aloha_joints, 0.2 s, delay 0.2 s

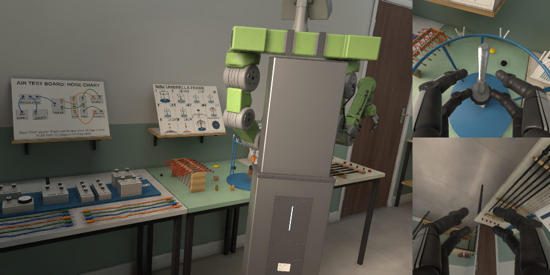R joints 43 -7 65 84 116 154 13, 429 -519 378, 35 -31 -88, 53 84 -9, 39, tips 18 -28 147, 18 27 146, -18 27 146, -18 -27 146. L joints -44 3 37 71 75 139 -65, 516 42 239, 45 60 -66, 80 -60 0, 46, tips 19 31 146, 18 -31 147, -18 -23 145, -18 23 145. Torso joints 738. Base. Camera -1236 337 639, 98 -1 -22, 0 -100 7
[-0.761, 0.052, 0.646, 1.238, 1.309, 2.425, -1.138, 0.36, 0.019, 0.031, 0.146, 0.018, -0.031, 0.147, -0.018, -0.023, 0.145, -0.018, 0.023, 0.145, 0.752, -0.122, 1.142, 1.474, 2.020, 2.682, 0.233, 0.31, 0.018, -0.028, 0.147, 0.018, 0.027, 0.146, -0.018, 0.027, 0.146, -0.018, -0.027, 0.146, 0.738, 0.000, 0.000, 0.000]

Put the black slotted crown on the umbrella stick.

[-0.780, 0.006, 0.894, 1.188, 1.145, 2.639, -1.469, 0.39, 0.019, 0.033, 0.146, 0.018, -0.033, 0.147, -0.018, -0.032, 0.147, -0.018, 0.032, 0.147, 0.750, -0.123, 1.143, 1.474, 2.018, 2.682, 0.234, 0.31, 0.018, -0.028, 0.147, 0.018, 0.028, 0.147, -0.018, 0.028, 0.147, -0.018, -0.028, 0.147, 0.738, 0.000, 0.000, 0.000]
